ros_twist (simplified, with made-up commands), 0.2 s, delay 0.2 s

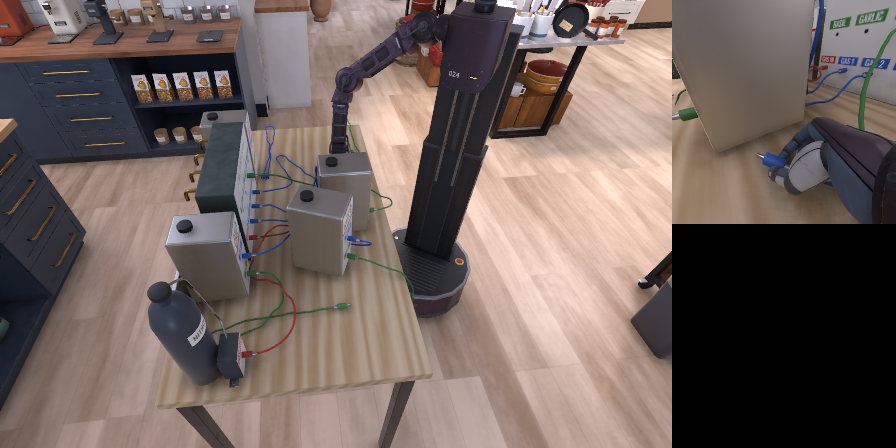R 387 -302 870, 20 63 -76, 96 -27 3, 2, tips 16 29 103, 13 51 104, 6 36 57, -8 34 52, -18 34 46. Base. Camera 1355 202 1830, -61 -34 -71, -48 88 0

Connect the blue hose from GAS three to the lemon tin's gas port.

twist: {linear: {x: -0.002, y: 0.004, z: 0.121}, angular: {x: 0.00, y: 0.00, z: 0.00}}
gripper: {position: 0.000}
thumb: {thumb_x: -0.002, thumb_y: -0.044, thumb_z: 0.020}
index: {index_x: -0.005, index_y: 0.041, index_z: 0.015}
middle: {middle_x: 0.000, middle_y: 0.000, middle_z: -0.007}
ring: {ring_x: 0.000, ring_y: 0.004, ring_z: -0.009}
little: {little_x: -0.001, little_y: 0.002, little_z: -0.008}
cmd_vel: {linear: {x: 0.000, y: 0.000}, angular: {z: 0.00}}
